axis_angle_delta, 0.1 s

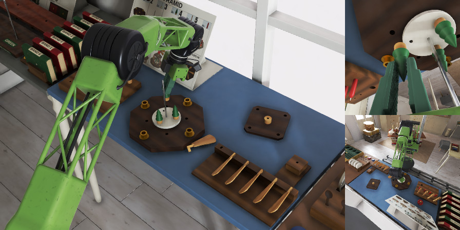R 998 101 864, -28 26 -92, -65 -76 -1, 14. Base. Camera -95 -575 1950, 63 37 -68, 46 -89 -6

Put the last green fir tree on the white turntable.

position: -2.6 -0.1 -1.0; rotation: -0.02 0.02 1.00 8.2; gripper: 0.0
